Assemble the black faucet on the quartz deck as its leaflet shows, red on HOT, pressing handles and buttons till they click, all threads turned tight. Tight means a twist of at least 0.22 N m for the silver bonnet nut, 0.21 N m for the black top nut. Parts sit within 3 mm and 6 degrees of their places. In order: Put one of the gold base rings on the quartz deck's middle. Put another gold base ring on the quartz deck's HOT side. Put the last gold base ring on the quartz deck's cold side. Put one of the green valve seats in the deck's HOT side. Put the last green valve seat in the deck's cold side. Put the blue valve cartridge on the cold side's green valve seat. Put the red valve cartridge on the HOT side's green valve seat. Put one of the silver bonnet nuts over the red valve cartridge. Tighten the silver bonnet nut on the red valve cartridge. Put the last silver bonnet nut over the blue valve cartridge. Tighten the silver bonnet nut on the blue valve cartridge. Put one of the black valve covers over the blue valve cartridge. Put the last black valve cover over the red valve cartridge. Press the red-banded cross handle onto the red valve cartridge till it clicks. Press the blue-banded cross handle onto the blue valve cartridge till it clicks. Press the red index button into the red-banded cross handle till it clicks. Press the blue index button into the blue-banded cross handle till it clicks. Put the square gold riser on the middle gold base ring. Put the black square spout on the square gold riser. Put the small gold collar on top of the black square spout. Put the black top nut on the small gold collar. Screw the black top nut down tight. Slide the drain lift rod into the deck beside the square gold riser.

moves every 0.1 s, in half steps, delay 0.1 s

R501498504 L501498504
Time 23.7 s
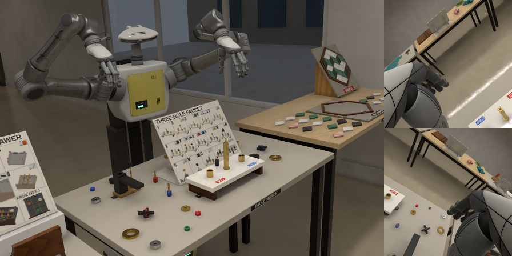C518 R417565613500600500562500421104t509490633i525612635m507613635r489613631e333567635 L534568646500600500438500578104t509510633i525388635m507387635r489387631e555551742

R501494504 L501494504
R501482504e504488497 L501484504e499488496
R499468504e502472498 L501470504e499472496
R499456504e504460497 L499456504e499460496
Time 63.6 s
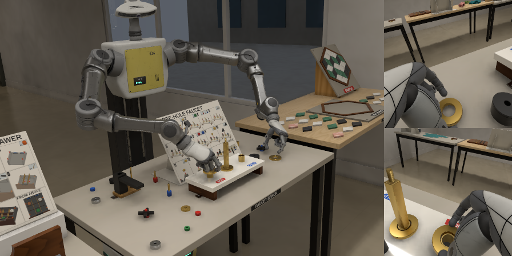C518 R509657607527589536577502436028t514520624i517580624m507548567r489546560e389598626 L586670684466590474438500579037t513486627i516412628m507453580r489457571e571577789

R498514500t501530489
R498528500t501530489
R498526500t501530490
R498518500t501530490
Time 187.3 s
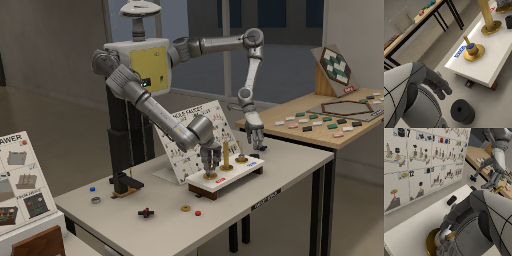C518 R507656607499600499551502586026t515528634i526569635m507571635r489544563e430564608 L561659677500600500469500595061t512488634i525410635m507410635r489457571e576548763

R500496500499602496500t504540483i497480493r500501498
R500496498500602498500t504539483m501482492
R500498500500602498500t503539483r500502499
R500496500500604498500t503539483
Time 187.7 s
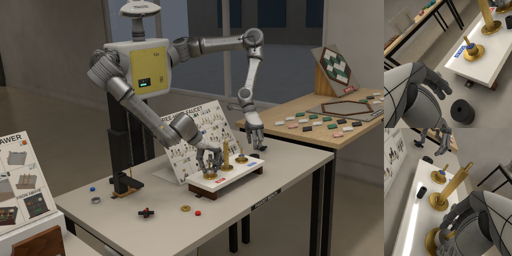C518 R508656606499600500597501526025t515529634i527569635m506570635r489545561e416555603 L561658677500600500469500595061t512488634i525410635m507410635r489457571e576548763

R500496500500604498500t503539483
R502496500498602498500t503539483e565452526
R502496498496602501500t503540483e550490518
R497496496496602501500t503540483e532534507
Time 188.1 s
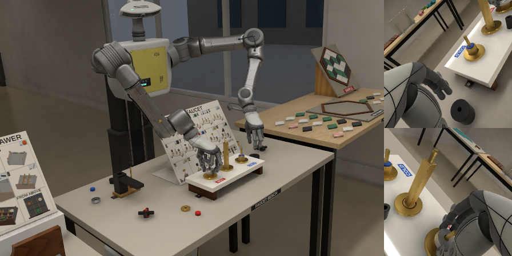C518 R508656606501600501587500450025t515528634i527568635m507570635r489547560e424542607 L561659677500600500469500595061t512488634i525410635m507410635r489457571e576548763

R495496497498602502500t503541483e529550505
R495496497498604502500t503541482
R495496497498600502500t503541482
R496496499496582503500t503540482
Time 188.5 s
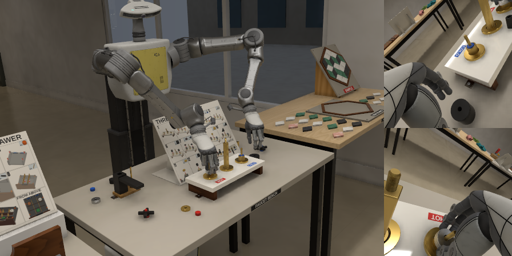C518 R508657606501600501527501404025t515528634i528568635m507570635r489547560e431550608 L562659677500600500469500595061t512488634i525410635m507410635r489457571e576548763

R494496499498564502500t503541482e553514526
R494496499498558500500t503540483
R493496497498556500500t503540483
R493496497498556500500t503540483i495481492
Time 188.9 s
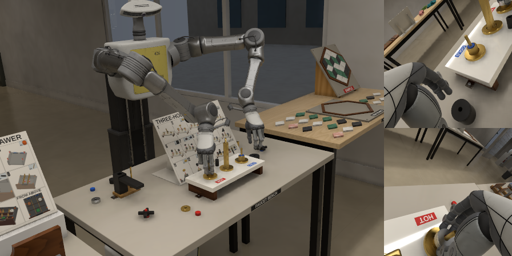C518 R507657606501600500478500403025t515528634i528568635m507570635r489547560e441553613 L562659677499600500469500595061t512488634i525410635m507410635r489457571e576548762

R496496499500556500500t504541483m499484493
R496496499500556502500t504541482e534518523
R496498499500556502500t504541482i495480492
R496496499500558500500t504541482
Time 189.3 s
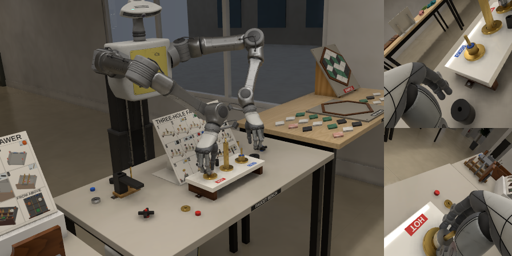C518 R507656606500600500441500419025t515527634i528569635m507569634r489547560e447557617 L562659677500600500469500595061t512488634i525410635m507410635r489457571e576548763

R494496499500554500500t504541483
R497498496498534500500t504541482
Rt504541482m499489495
R501498492500504500500t504541483i495479492
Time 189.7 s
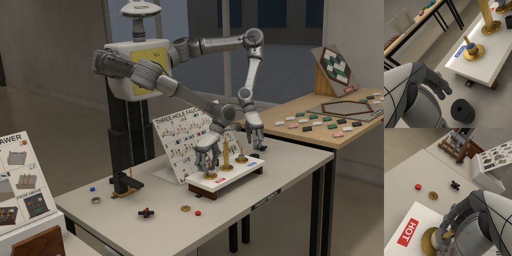C518 R506656607500600500420499441024t515527634i527569635m507566633r489547560e451561620 L561658677500600500469500595061t512488634i525410635m507410635r489457571e576548763

Rt504541483
Rt504541483
Rt502532489i497483494m500492497 L500496500
Rt500511497i499494498m500497499 L509480505e500492510
Rt500499500i501500500m500501500 L520460513500496500500e501480528
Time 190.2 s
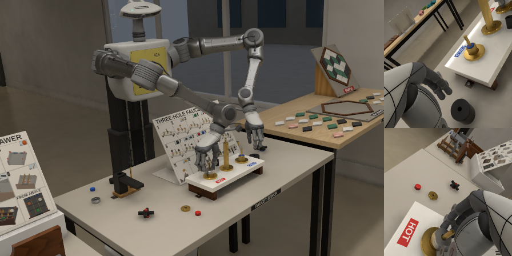C518 R506656607499600500420499441024t515527634i526570635m506565633r489547560e451561620 L562658677500600500469500595061t512488634i525410635m507410635r489457571e576548763

Ri500501500 L534440521500494500500e499466545
Rt500501500m500501500 L545428525500494498500e497454553
Rt500502500i500502500m500501500 L556426531500494500500e493456558
Rt500500499i500504500m500502499 L565434538502492500500e491462558
